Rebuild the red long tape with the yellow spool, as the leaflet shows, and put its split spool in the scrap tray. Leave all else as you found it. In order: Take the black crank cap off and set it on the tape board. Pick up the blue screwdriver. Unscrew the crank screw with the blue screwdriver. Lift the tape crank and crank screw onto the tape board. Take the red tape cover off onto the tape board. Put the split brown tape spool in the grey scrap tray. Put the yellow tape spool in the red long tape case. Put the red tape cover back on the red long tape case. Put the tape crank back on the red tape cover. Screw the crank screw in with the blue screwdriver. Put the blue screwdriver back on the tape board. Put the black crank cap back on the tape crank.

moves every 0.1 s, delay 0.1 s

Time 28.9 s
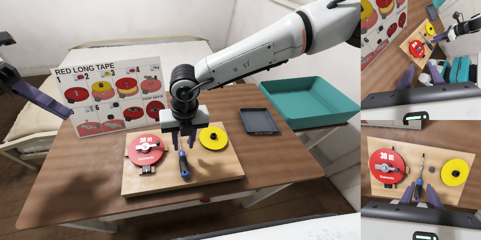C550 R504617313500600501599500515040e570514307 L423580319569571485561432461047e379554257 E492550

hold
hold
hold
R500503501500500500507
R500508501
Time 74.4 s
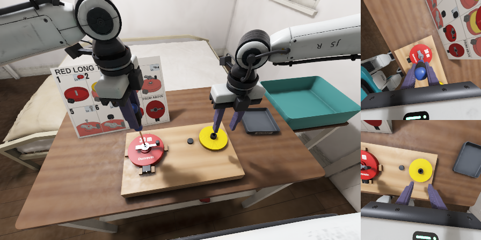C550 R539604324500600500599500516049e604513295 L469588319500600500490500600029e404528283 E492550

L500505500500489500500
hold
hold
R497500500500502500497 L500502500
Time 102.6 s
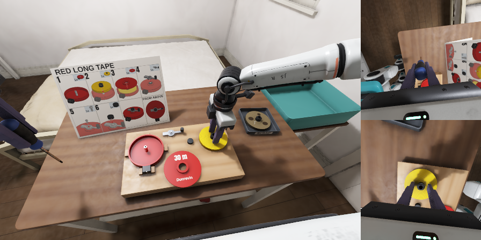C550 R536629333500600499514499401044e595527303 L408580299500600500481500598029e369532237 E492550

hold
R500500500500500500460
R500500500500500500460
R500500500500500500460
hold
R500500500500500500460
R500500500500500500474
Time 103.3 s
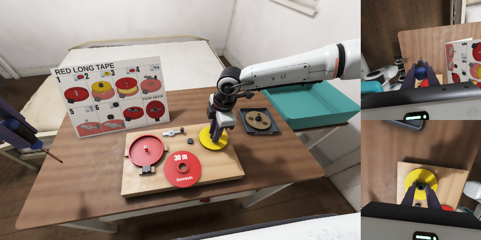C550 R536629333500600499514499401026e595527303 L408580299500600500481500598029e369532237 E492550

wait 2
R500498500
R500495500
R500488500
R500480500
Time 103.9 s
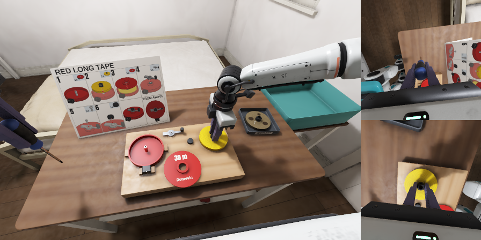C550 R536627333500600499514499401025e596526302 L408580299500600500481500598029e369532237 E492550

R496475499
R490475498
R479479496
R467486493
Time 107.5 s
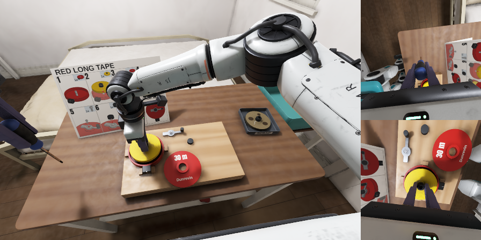C550 R469624318500600501516501401025e539529307 L408580299500600500481500598029e369532237 E492550

R500505500
R500505500
R500504500
R500504500
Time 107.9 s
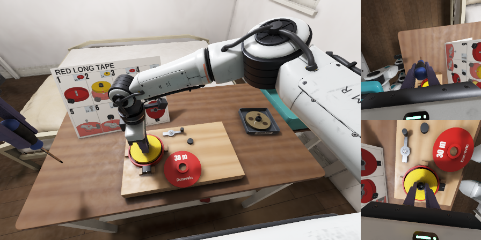C550 R469626319500600500516501401025e539531307 L408580299500600500481500598029e369532237 E492550

R500504500
R500504500
R500504500
R500503500
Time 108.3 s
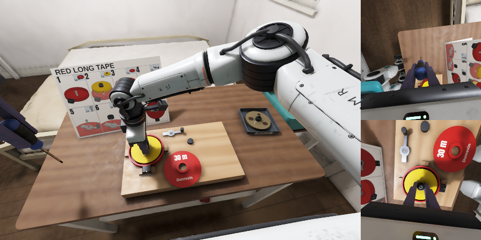C550 R469628319500600501516501401025e538532307 L408580299500600500481500598029e369532237 E492550

R500502500
hold
hold
R500499500500500500500
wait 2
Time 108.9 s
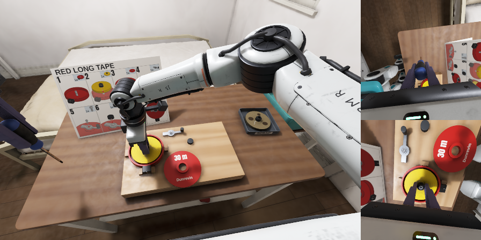C550 R469628319500600500516500401025e538533307 L408580299500600500481500598029e369532237 E492550

hold
R500500500500500500531
hold
hold
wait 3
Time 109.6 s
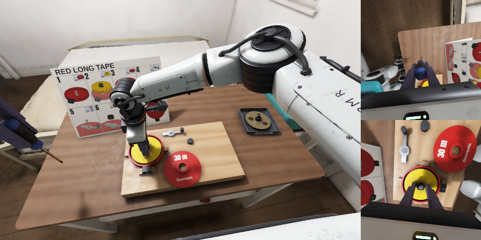C550 R469628319500600500516500401056e538533307 L408580299500600500481500598029e369532237 E492550

R500498500
R501495500
R505490498
R512485494
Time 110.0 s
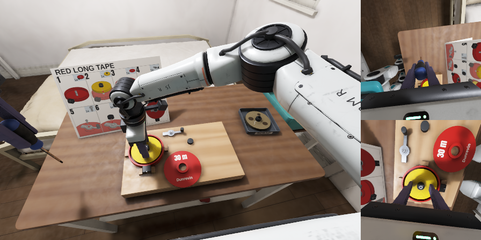C550 R470626318500600500516500401056e539531307 L408580299500600500481500598029e369532237 E492550

R523483489
R535487483
R544492479500500500500
R548494477
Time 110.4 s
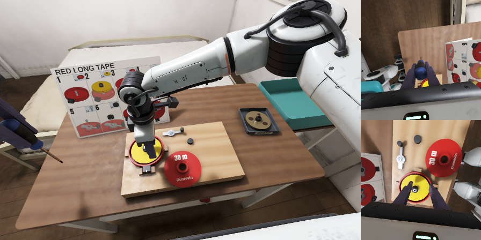C550 R482620313499600501516501401056e554522309 L408580299500600500481500598029e369532237 E492550

R547496477
R541500480
R530502485e523493497
R518503492e511495498
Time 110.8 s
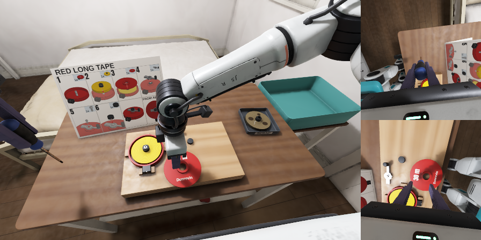C550 R501619303499600501516501401056e569517308 L408580299500600500481500598029e368532237 E492550

R508503496
hold
hold
hold
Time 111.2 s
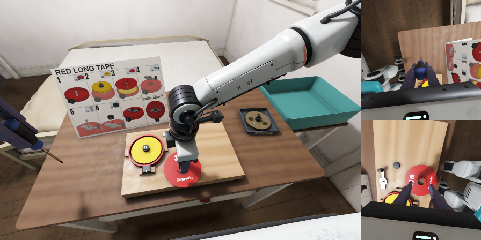C550 R504620302500600500516500401056e570517308 L408581299500600500481500598029e369532237 E492550

R500505500
R500510500
R501517500
R500522500
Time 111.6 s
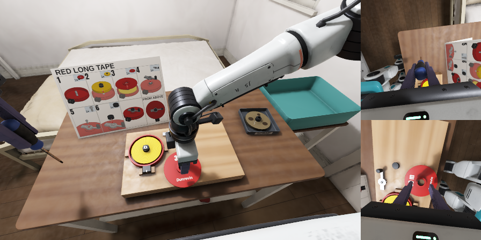C550 R504625302500600500516500401056e569520309 L408581299500600500481500598029e369532237 E492550

R500520499
R500515500
R500509500
R500504500
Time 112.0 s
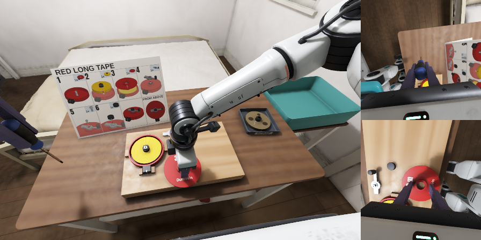C550 R504631302500600500516500401056e568524310 L408581299500600500481500598029e369532237 E492550

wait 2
R500500500
hold
R500500500500500500460
R500500500500500500460
R500500500500500500460
hold
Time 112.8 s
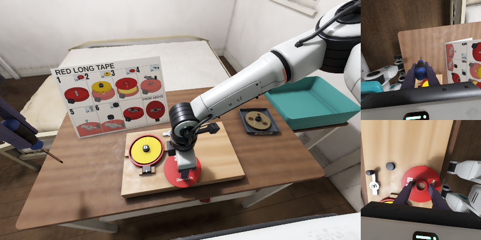C550 R504632302500600500516500401048e568525310 L408581299500600500481500598029e369532237 E492550

R500500500500500500460
R500500500500500500490
R500500500500500500490
R500497500500500500490
R500492500
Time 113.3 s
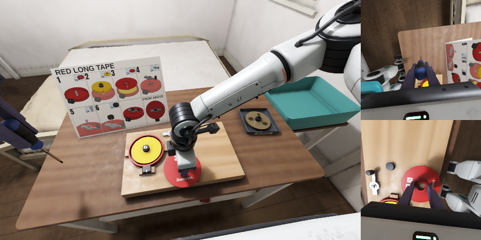C550 R504631302500600500516500401043e568524309 L408581299500600500481500598029e369532237 E492550

R500485500
R500479500
R497475502
R491475504
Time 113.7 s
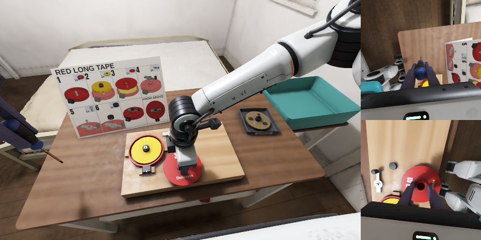C550 R504623302500600500516500401043e570520308 L408581299500600500481500598029e369532237 E492550

R481481509
R470486515
R461491519e465501500
R456494521
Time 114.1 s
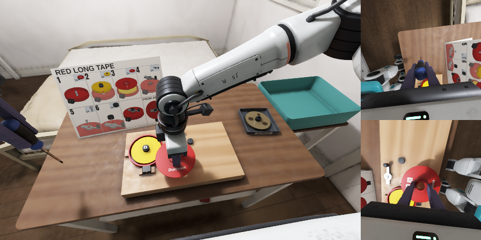C550 R491616308500600499516499401043e560518308 L408580299500600500481500598029e368532237 E492550

R455496522
R458497521
R466502517
R475508512
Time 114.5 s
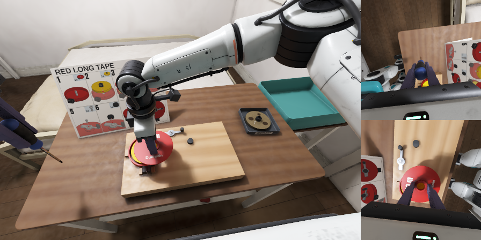C550 R473615317501600499516499401043e543523307 L408580299500600500481500598029e369532238 E492550

R486513508
R495515504
R498512501
R500507500
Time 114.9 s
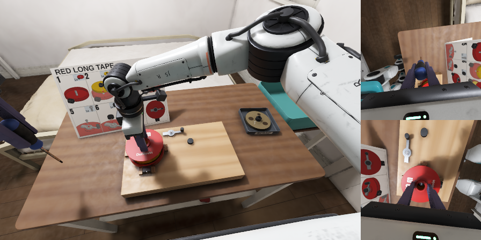C550 R469620319500600500516500401043e539528306 L408580299500600500481500598029e369532237 E492550

hold
R500501500
hold
hold
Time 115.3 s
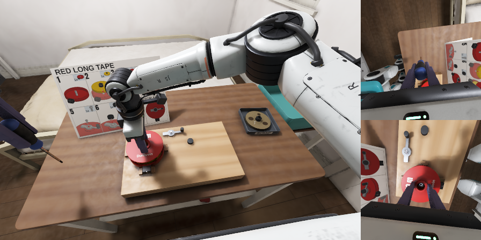C550 R469621319500600500516500401043e539529307 L408580299500600500481500598029e369532237 E492550

hold
R501500500
hold
R501501500
R500503499
R500504499
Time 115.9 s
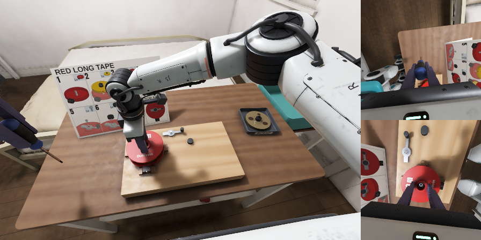C550 R469622319500600500516500401043e539529307 L408580299500600500481500598029e369532237 E492550

R500504500
R500503500
R500503500
R500503500
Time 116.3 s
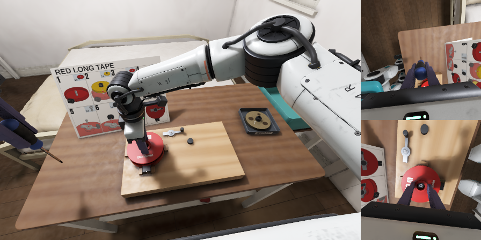C550 R469624319500600500516500401043e539530307 L408580299500600500481500598029e369532237 E492550

R500503500
R500504500
R500504500
R500504500
